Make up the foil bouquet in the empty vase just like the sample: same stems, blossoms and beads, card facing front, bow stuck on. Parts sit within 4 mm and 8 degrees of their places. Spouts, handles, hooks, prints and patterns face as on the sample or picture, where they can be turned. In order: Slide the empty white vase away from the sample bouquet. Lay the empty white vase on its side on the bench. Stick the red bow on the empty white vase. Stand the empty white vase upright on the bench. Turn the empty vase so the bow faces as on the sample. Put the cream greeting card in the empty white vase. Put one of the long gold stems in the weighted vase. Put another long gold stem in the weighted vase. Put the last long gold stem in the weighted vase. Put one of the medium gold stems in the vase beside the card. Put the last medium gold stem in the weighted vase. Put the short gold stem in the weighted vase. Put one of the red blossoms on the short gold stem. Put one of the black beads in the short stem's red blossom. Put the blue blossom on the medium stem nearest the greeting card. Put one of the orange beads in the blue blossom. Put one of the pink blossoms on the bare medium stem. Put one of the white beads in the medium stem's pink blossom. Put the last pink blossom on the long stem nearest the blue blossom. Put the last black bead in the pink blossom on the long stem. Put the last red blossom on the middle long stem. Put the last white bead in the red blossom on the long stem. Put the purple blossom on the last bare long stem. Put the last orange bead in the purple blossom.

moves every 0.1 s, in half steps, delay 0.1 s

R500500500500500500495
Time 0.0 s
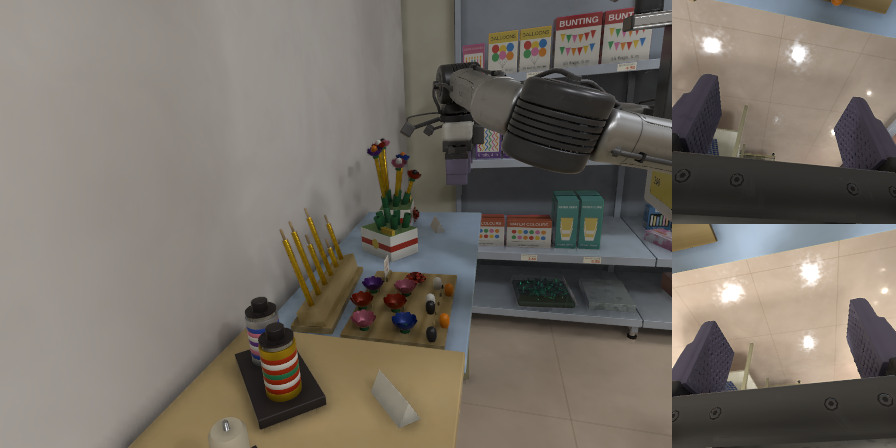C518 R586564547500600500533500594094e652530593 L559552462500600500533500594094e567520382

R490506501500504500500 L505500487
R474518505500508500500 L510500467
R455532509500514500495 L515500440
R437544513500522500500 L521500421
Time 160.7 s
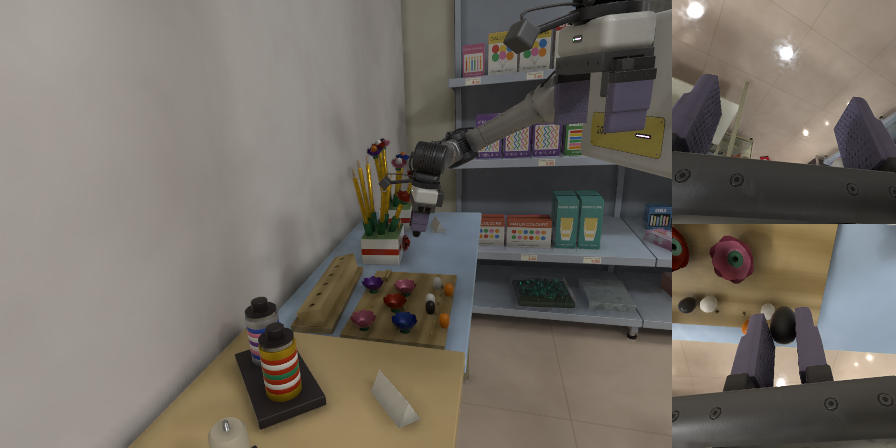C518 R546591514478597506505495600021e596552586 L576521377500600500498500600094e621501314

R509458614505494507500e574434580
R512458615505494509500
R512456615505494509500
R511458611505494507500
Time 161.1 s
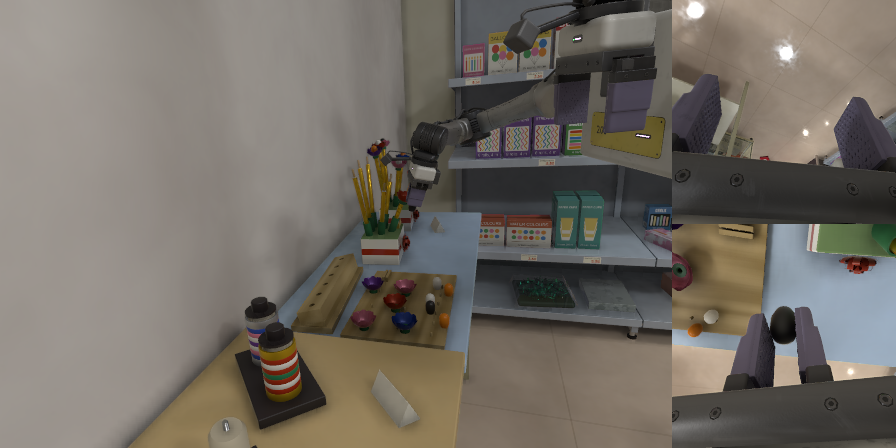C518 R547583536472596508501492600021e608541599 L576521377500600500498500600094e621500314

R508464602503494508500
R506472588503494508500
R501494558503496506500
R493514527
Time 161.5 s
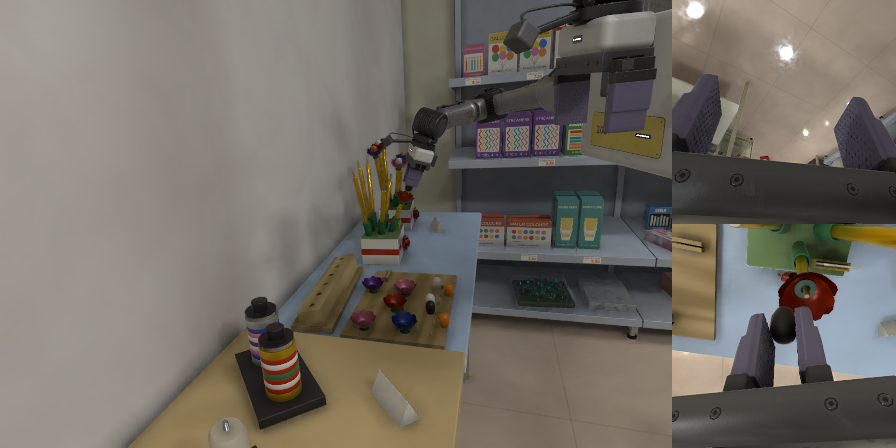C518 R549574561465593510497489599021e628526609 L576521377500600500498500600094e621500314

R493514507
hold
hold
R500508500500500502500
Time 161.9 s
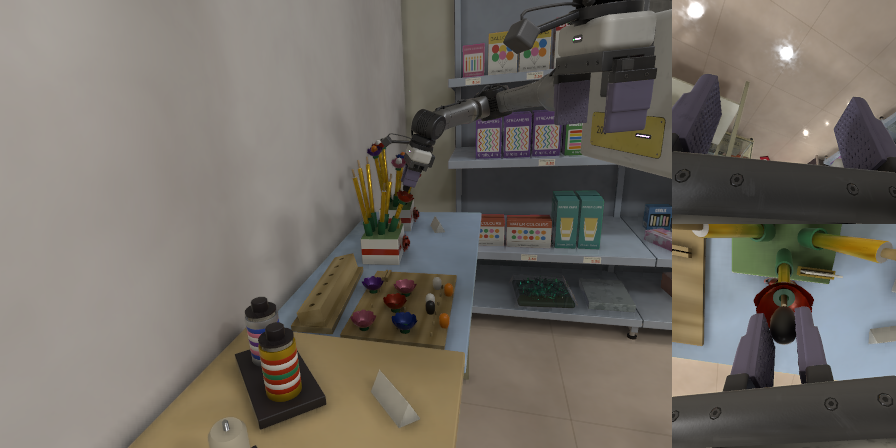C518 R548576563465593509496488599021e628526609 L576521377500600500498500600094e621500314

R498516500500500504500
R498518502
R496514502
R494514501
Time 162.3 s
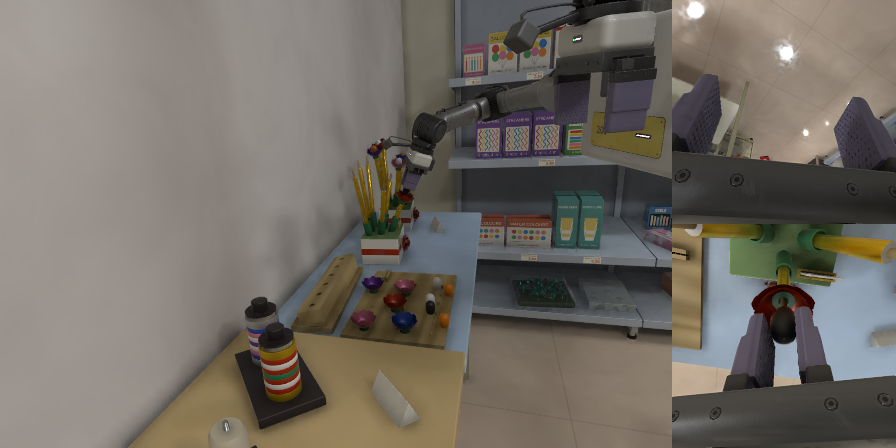C518 R548579563463593510496488599021e628527609 L576521377500600500498500600094e621500314

R494514501
R494514501
R494514503
R494518503
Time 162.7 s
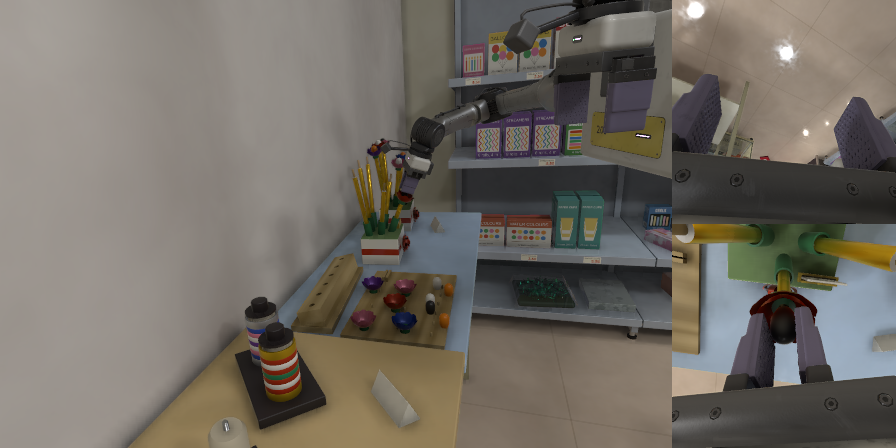C518 R547582563463593510496488599021e627528609 L576521377500600500498500600094e621500314

R494518501
R496514500
hold
hold
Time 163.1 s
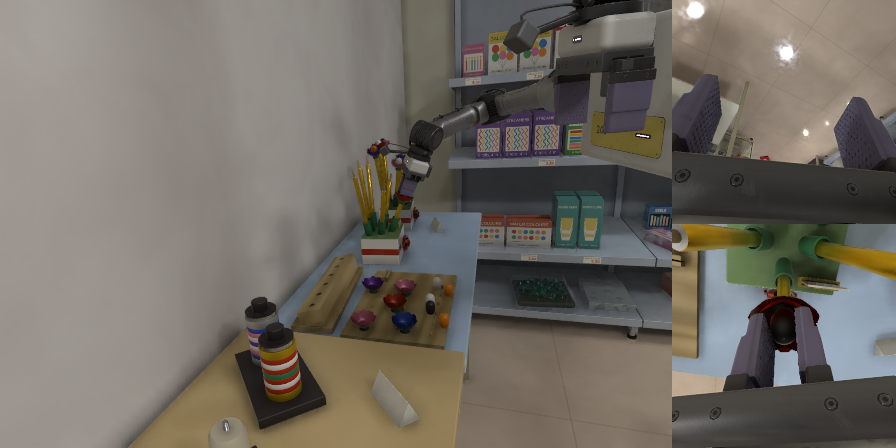C518 R546584563463592510496488599021e627529608 L576521377500600500498500600094e621500314

hold
R500500500500500500500
hold
hold
hold
R500500500500500500511
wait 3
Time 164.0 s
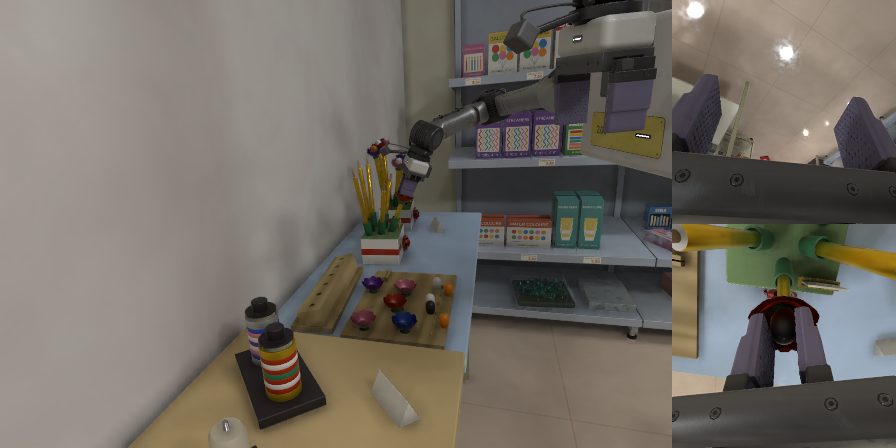C518 R546584563463592510496488599025e627529608 L576521377500600500498500600094e621500314

hold
hold
R502496498
R509482493
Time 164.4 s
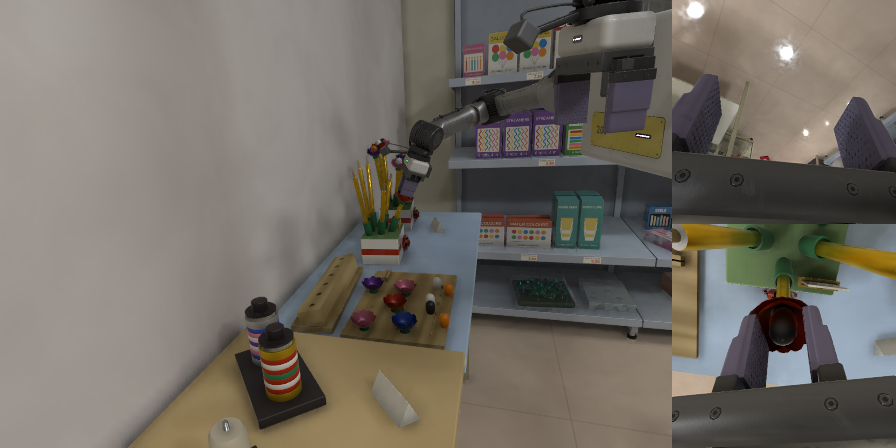C518 R546584563463592510496488599032e627529608 L576521377500600500498500600094e621500314

R517470476500500498500
R521468441499500494500
R521476409497500492500
R517488387497500490500
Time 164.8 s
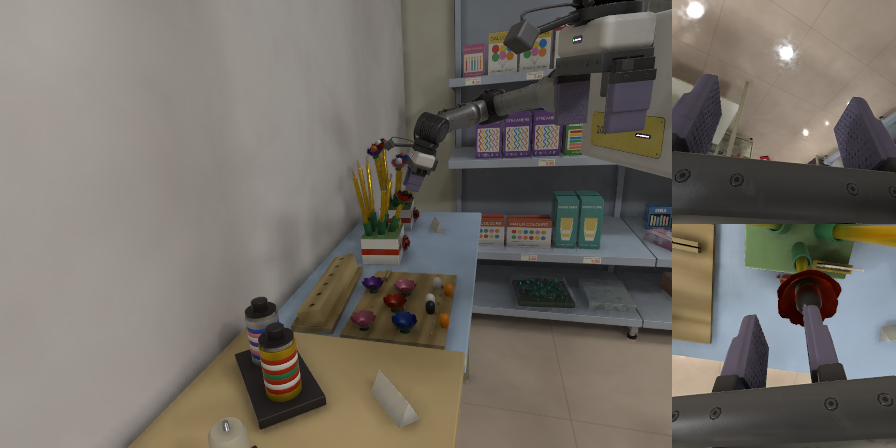C518 R551577551466594509496489599032e622531607 L576521377500600500498500600094e621500314

R508504380497500488500
R494524380497500488500
R482540385497500488500e405562427
R473550390497500488500
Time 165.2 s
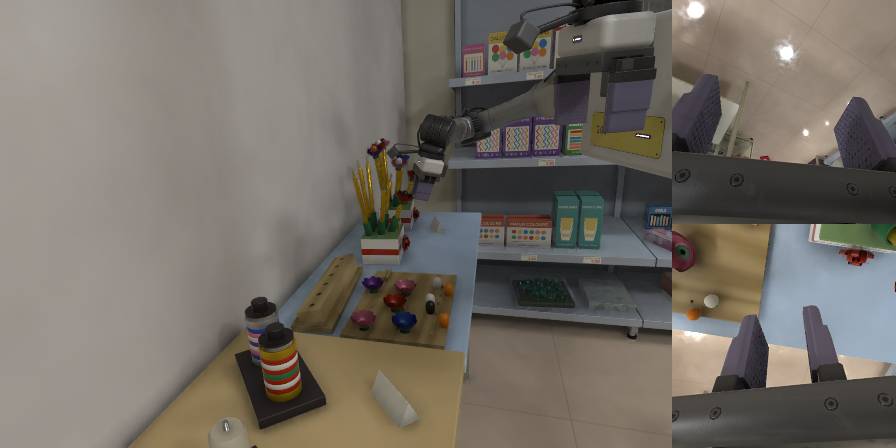C518 R550582525475597507495492600032e602545593 L576521377500600500498500600094e621500314

R469556395497500490539
R469558395497500490500
R469558395497500490500
R467556395497500490500
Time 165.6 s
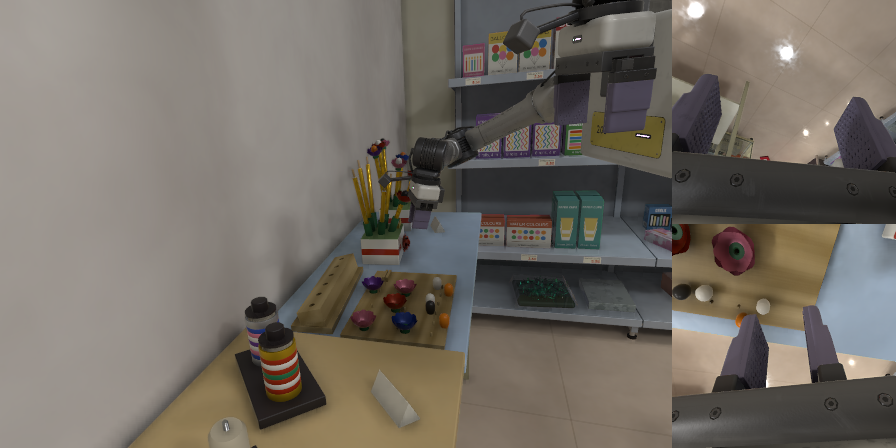C518 R544594502483598505495494600039e587558573 L576521377500600500498500600094e621500314

R468556397497500490500
R470556397497500488500e458530402
R469558395495498489500e462524400
R467556395495498491500
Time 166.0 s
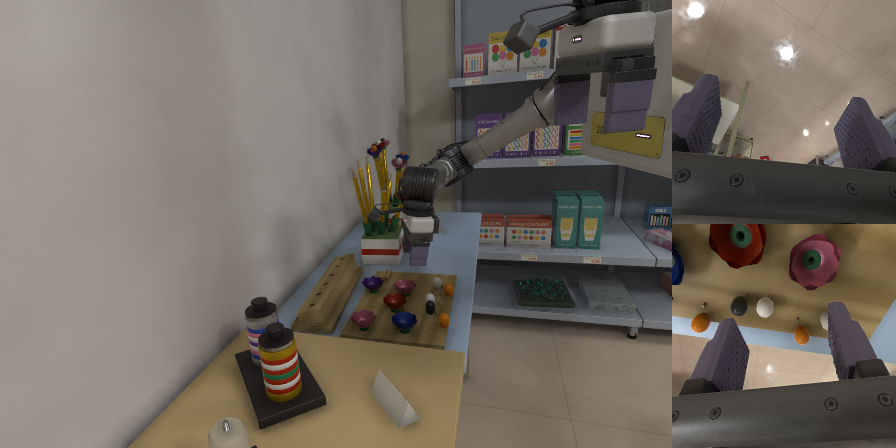C518 R538605481491600503495496600070e579564556 L576521377500600500498500600094e621500314

R468554399497500492500
R471550405497500492500
R474544418497500492500
R481532442497500494500
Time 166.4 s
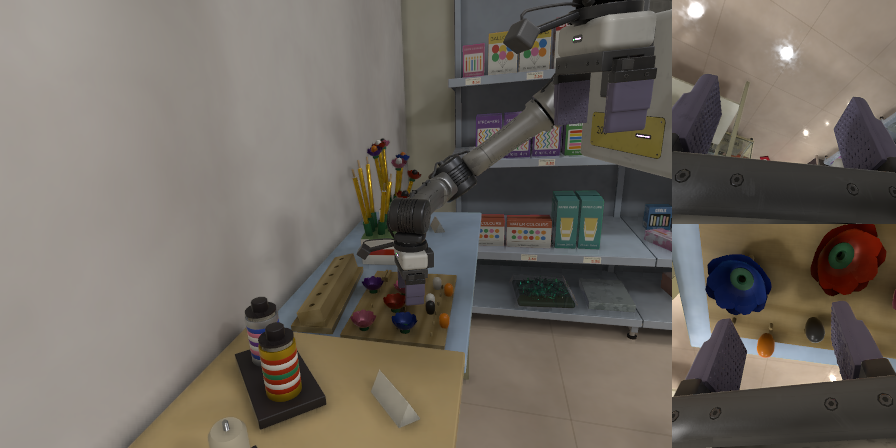C518 R532618457499600501494499600071e574569527 L576521377500600500498500600094e621500314

R488520467
R493508489498500500500
R498502498
hold
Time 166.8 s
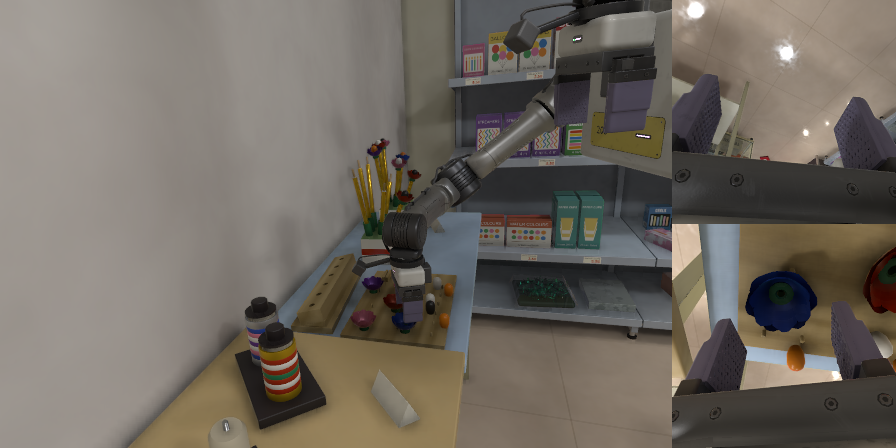C518 R530620452500600500494500600071e573569521 L576521377500600500498500600094e621501314

hold
R492512501
R486522500
R488526499
R492524501
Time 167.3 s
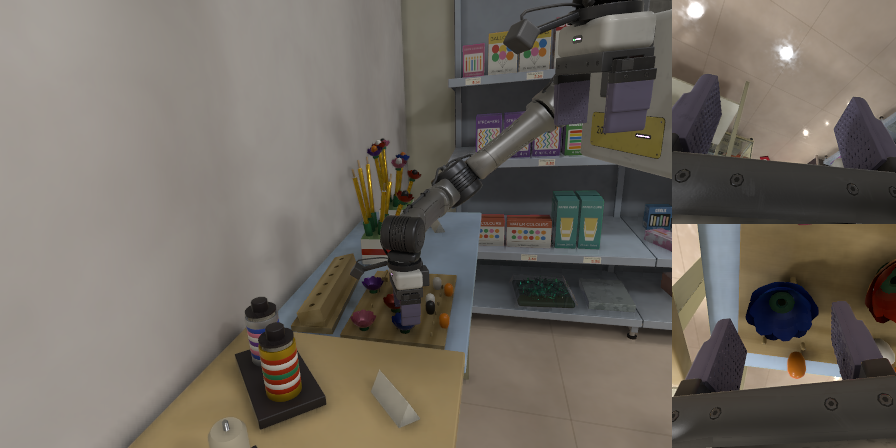C518 R529623452500600500494500600071e574569520 L576521377500600500498500600094e621501314

R496524500
R500520500
R500512500
R500504500
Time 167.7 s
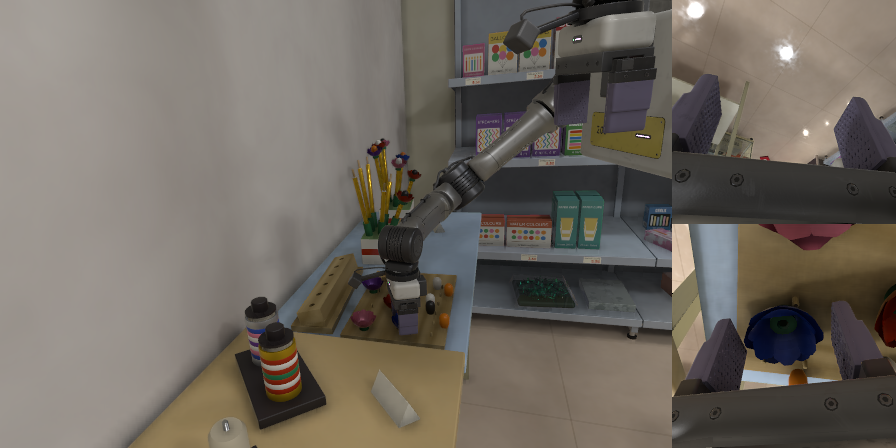C518 R527628452500600500494500600071e575570518 L576521377500600500498500600094e621501314

hold
R500500500500500500497
R500500500500500500496
hold
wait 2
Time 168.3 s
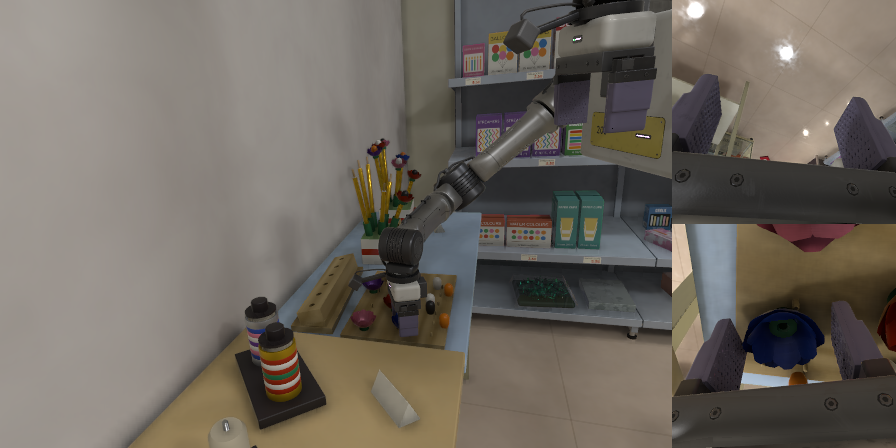C518 R528629452500600500494500600067e575571518 L576521377500600500498500600094e621501314

R500498500500500500497
hold
R500500500500500500497
hold
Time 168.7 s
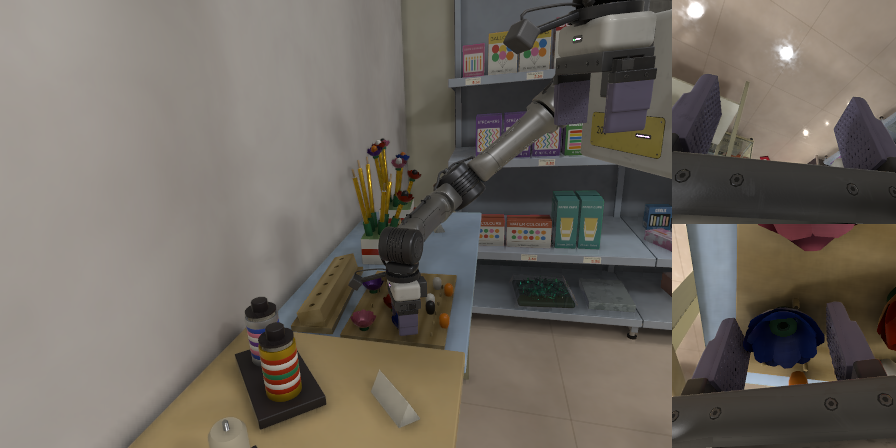C518 R528628452500600500494500600061e575571518 L576521377500600500498500600094e621501314

R500500500500500500497
hold
R500500500500500500497
hold
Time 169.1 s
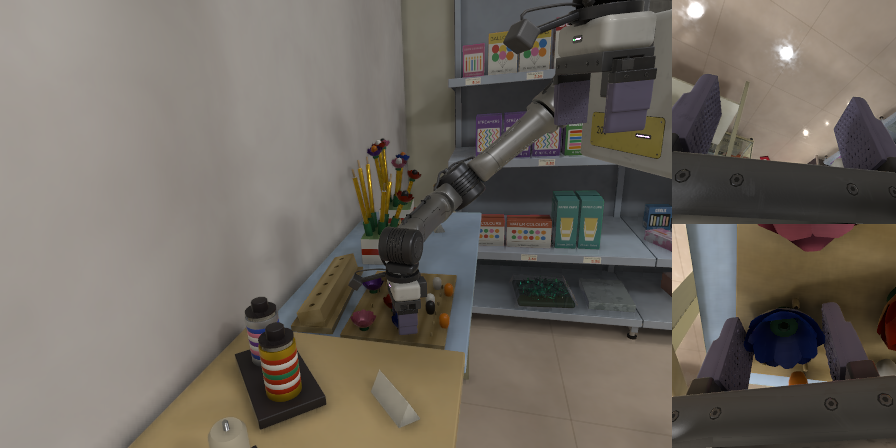C518 R528628452500600500494500600057e575571518 L576521377500600500498500600094e621501314

hold
R500500500500500500497
hold
hold
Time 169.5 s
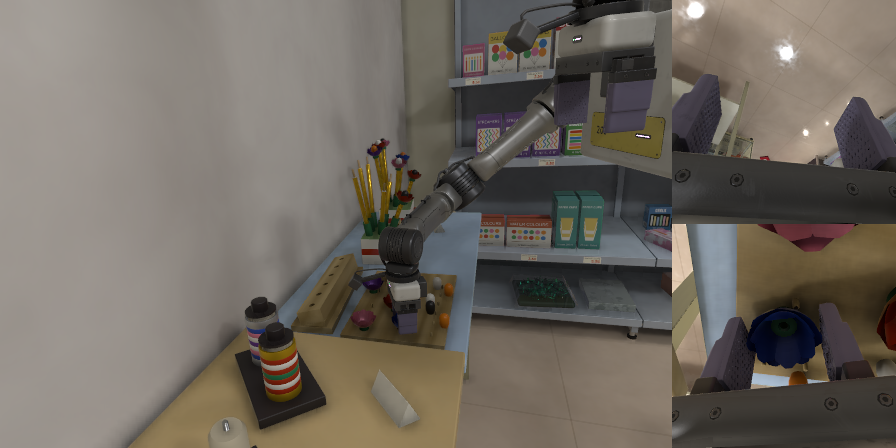C518 R527628452500600500494500600053e575571518 L576521377500600500498500600094e621501314

R500500500500500500497
hold
hold
R500502500500500500497
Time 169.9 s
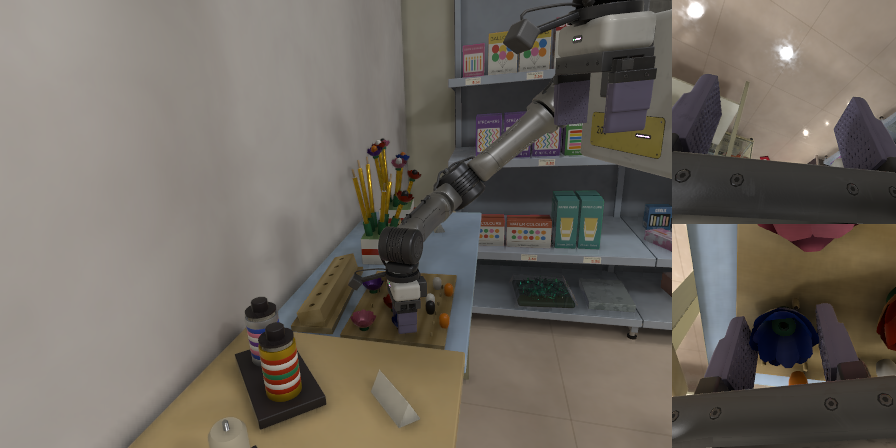C518 R527628452500600500494500600049e575571518 L576521377500600500498500600094e621501314

R500498500
R500478500
R501454506500500500497e488482520
R507442529e490480548
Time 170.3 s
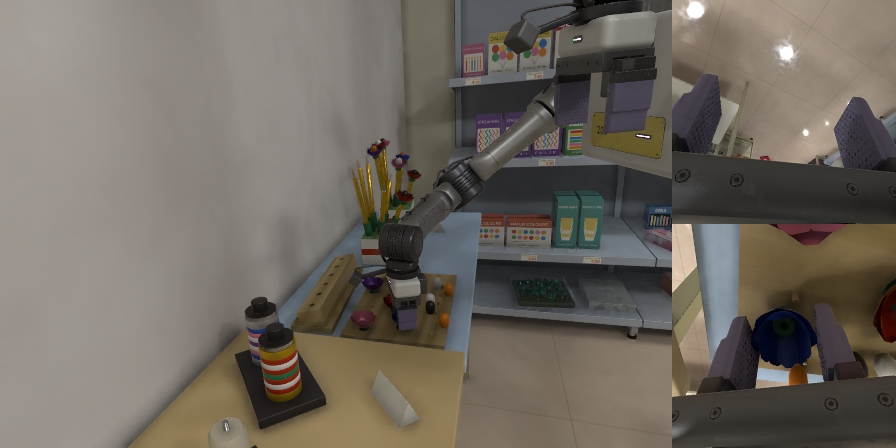C518 R528623453500600500494500600046e573569520 L576521377500600500498500600094e621500314

R515442557498500502500
R522444584496500504500
R528448603496500504500
R531450611495500505500
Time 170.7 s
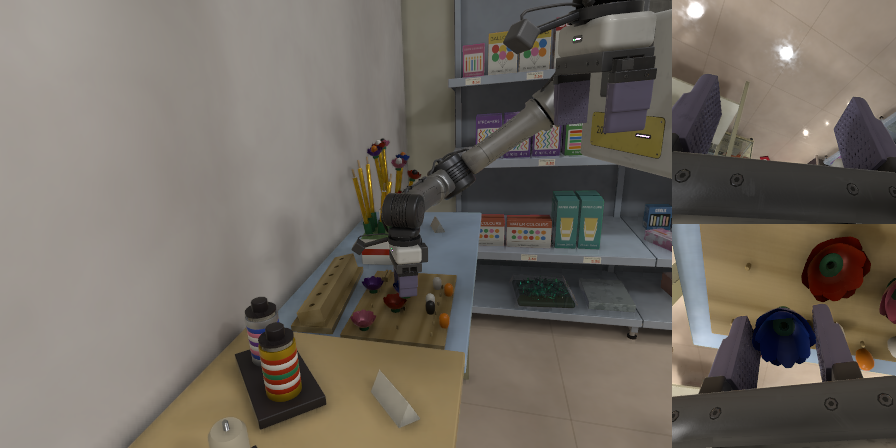C518 R531612467497600498494502600045e574567534 L576521377500600500498500600094e621500314

R531452613495500505500
R530452613496500504500e542472614
R529450611496500502500e545464609
R527450612496500502500
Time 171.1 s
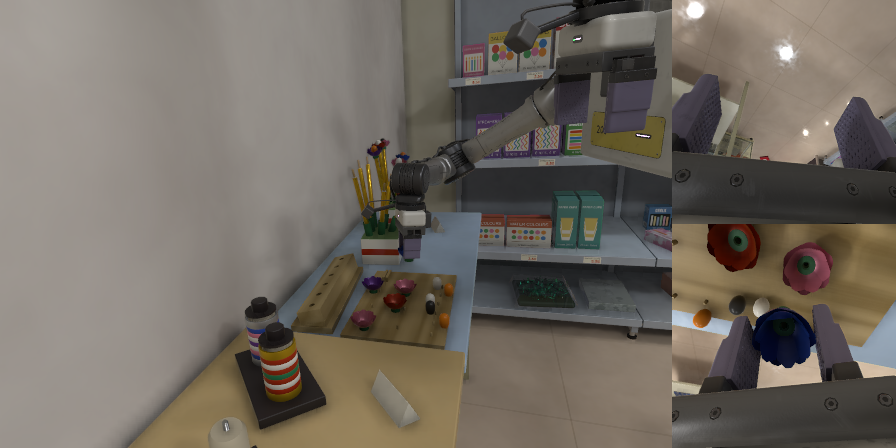C518 R538600494493600494494506600045e584561566 L576521377500600500498500600094e621500314

R526450614496500504500
R520450614495500505500
R516450615495500505500
R510452616496500504500
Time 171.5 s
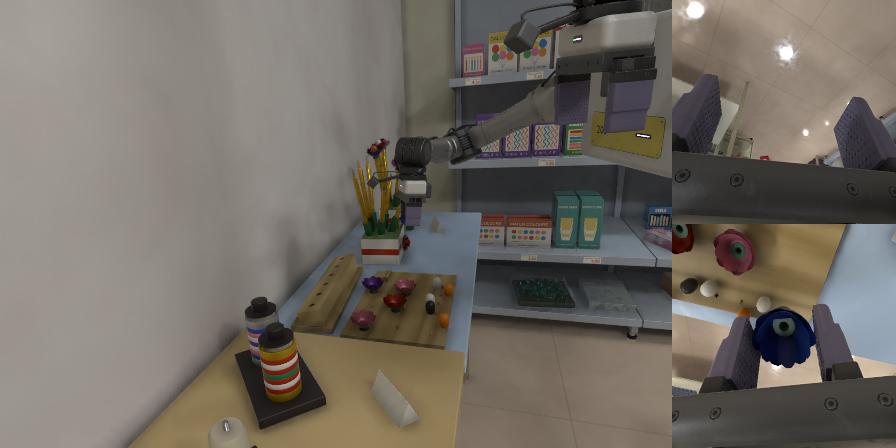C518 R542590516489599490494509599045e594554583 L576521377500600500498500600094e621500314

R503452614496500504500
R499452615495500505500
R498452617495500505500
R498452617496502504500
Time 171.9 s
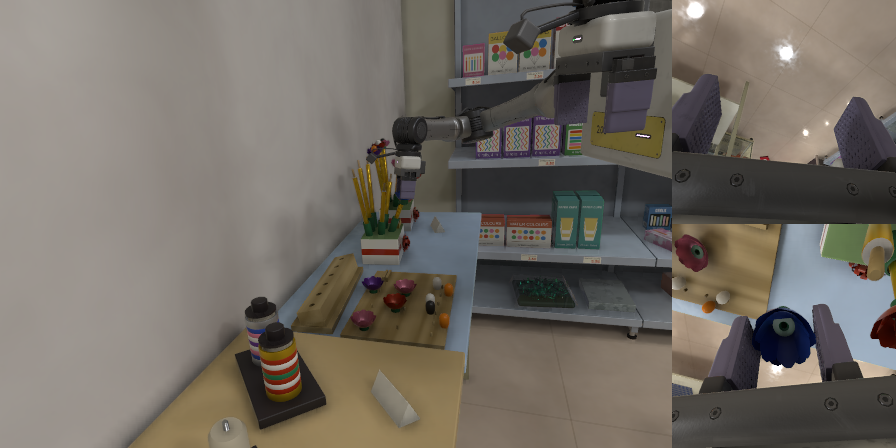C518 R542579542486598487493512599045e609542599 L576521377500600500498500600094e621500314

R497452615497502506500
R497452615497500506500
R497454615496500504500
R496458605496500504500
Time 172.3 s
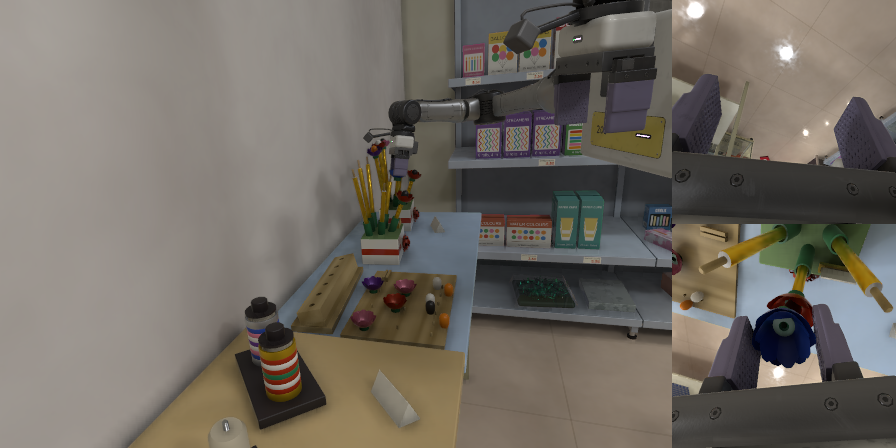C518 R541567571481597483493516599045e626528608 L576521377500600500498500600094e621500314

R497466591496500504500
R494492555
R494514521
R496516502
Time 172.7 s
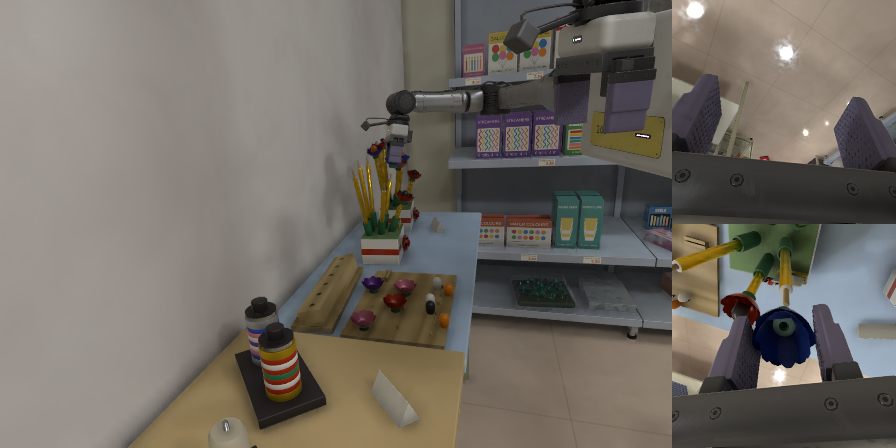C518 R540564584480596481492517598045e629524610 L576521377500600500498500600094e621500314

R498506500
hold
hold
R502502498
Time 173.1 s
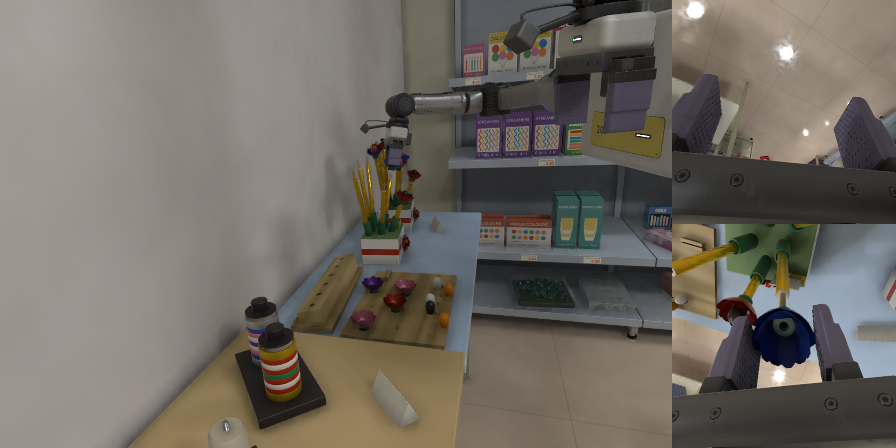C518 R540565584480596482493517598045e629525610 L576521377500600500498500600094e621500314

R502506496498500502500
R500508496
R498508498500500500500
hold
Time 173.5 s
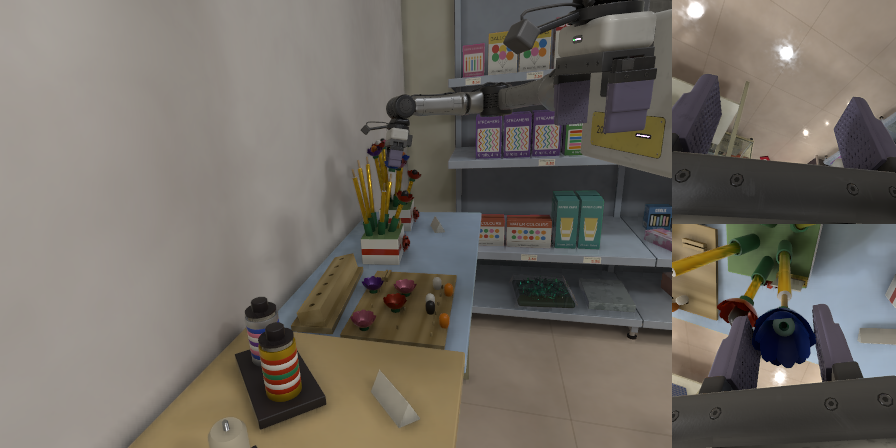C518 R540566583479596481492518598045e629525610 L576521377500600500498500600094e621500314

hold
hold
R500508500
R500514498500500498500
R500510498
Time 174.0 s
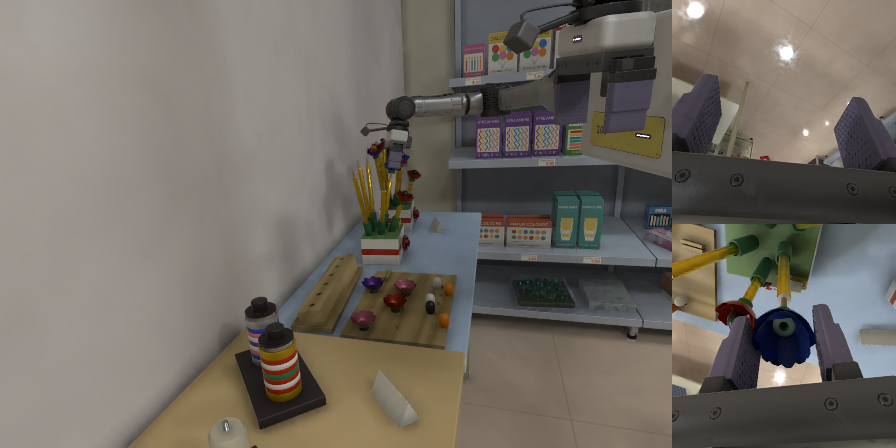C518 R539568583479596481493518598045e629526610 L576521377500600500498500600094e621500314

hold
hold
hold
R498510498500500500497
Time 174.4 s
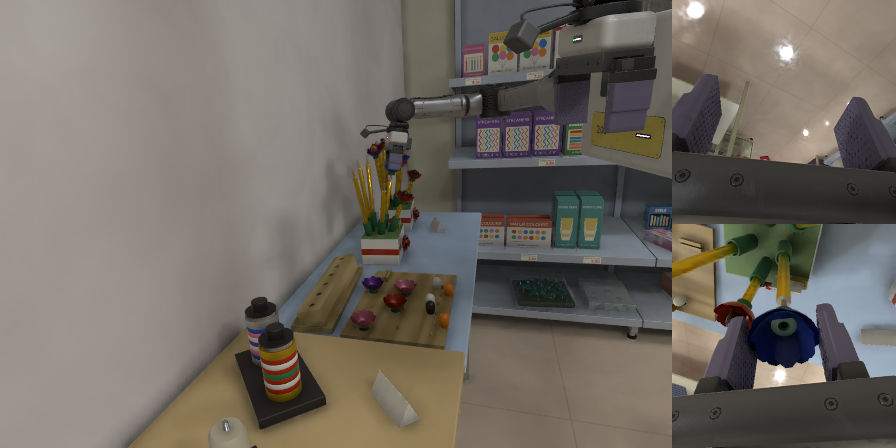C518 R539569583480596481493518598052e629526609 L576521377500600500498500600094e621500314

R496520496
R495524495500500500497
R495520495
R498512498
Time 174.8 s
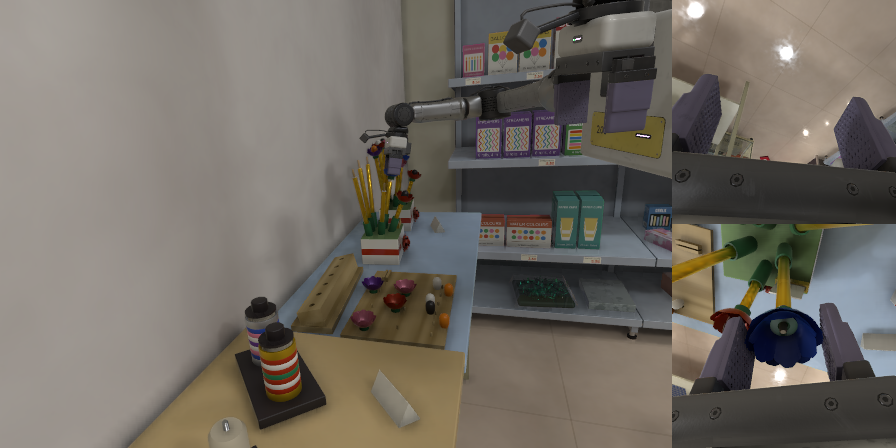C518 R538573582480596481493518598055e628528609 L576521377500600500498500600094e621500314

R498504500500500500497
hold
R500498500500500500509
hold
hold
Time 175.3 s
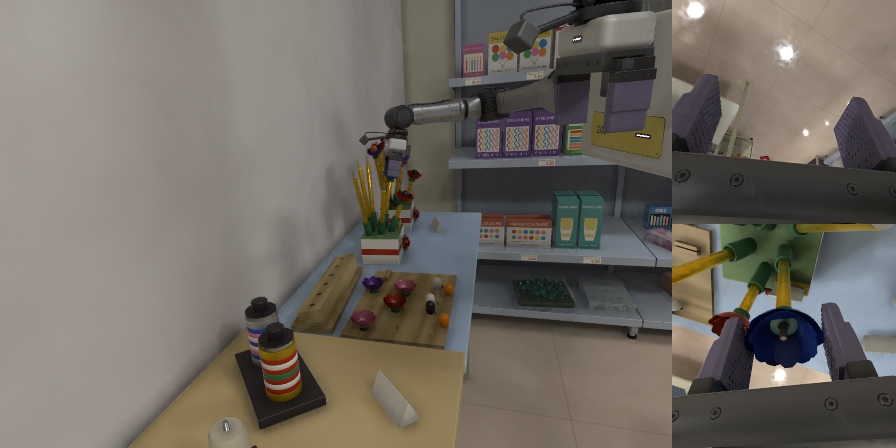C518 R538574582480596481493518598057e627528609 L576521377500600500498500600094e621500314

hold
R500500500500500500511
hold
hold
hold
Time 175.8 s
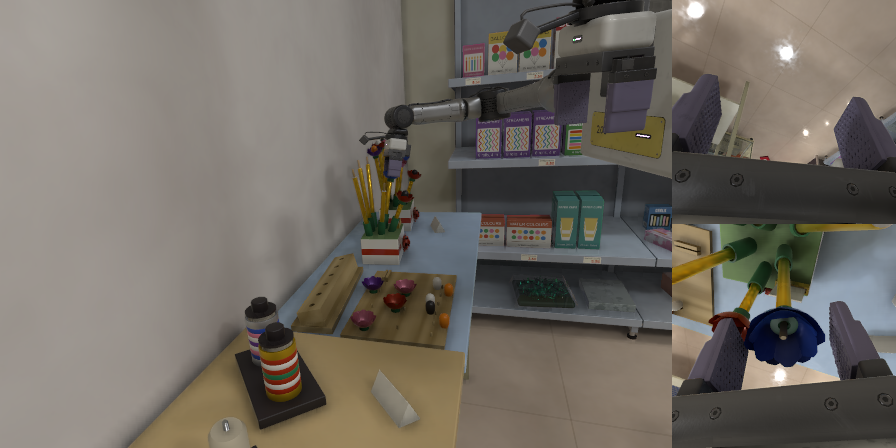C518 R538574582480596481493518598068e627528609 L576521377500600500498500600094e621500314

R502488502
R507468505
R511452489502500500497
R511448454e494486501
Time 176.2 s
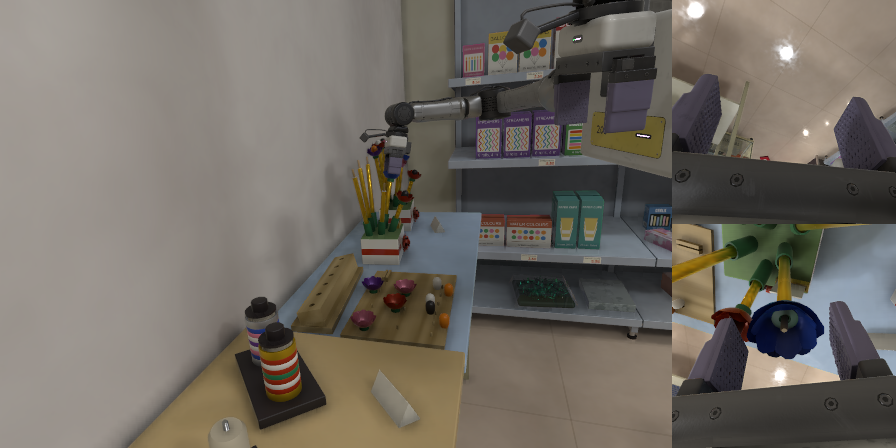C518 R539569583480596481493517598068e628526609 L576521377500600500498500600094e621500314

R508456418504500496500e475496495
R510466394503500494500e458516487
R508484382504500496500e447530480
R508510382504500496497e441536475
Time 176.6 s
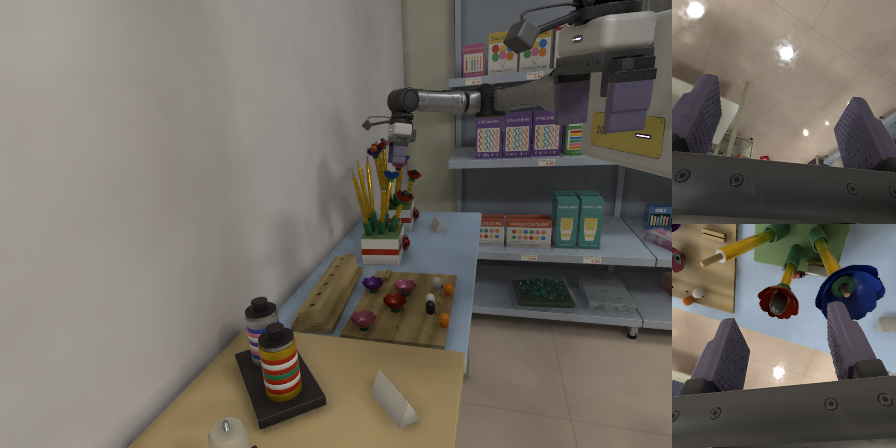C518 R542560564482597484493515599065e621528607 L576521377500600500498500600094e621500314

R508534384503500494500
R507552390503500494497
R508562394504500496500
R508564394504498496497
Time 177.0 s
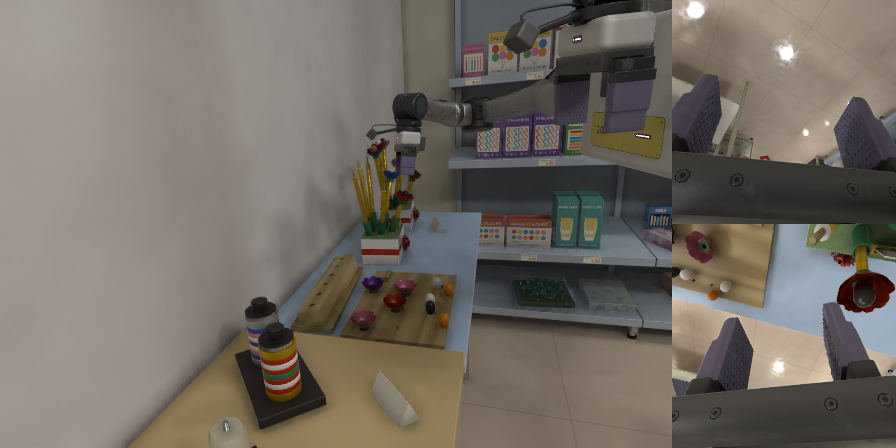C518 R544568539486598488494512599059e607539599 L576521377500600500498500600094e621500314

R508564394504498496500
R508564396504500496497
R508564396503500494500
R508564396505500493497
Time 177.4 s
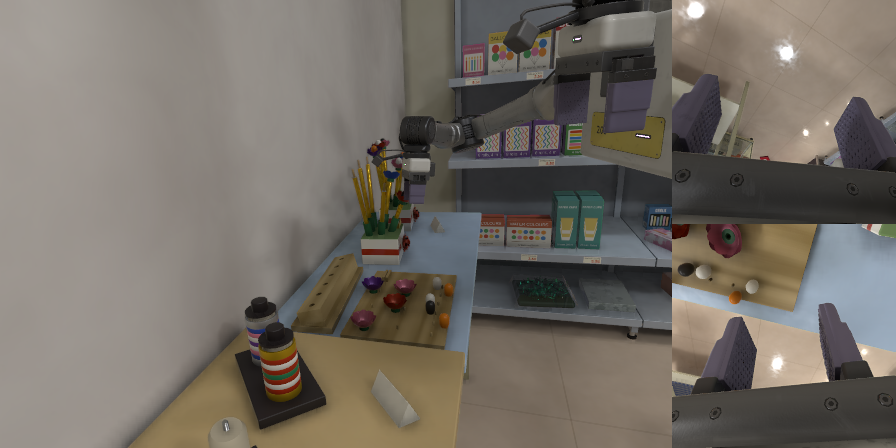C518 R546583515490599491494509599053e594552584 L576521377500600500498500600094e621500314

R508564396505500495500
R508564394504500496497e456546419
R508564396504500496500
R506562397504500496497
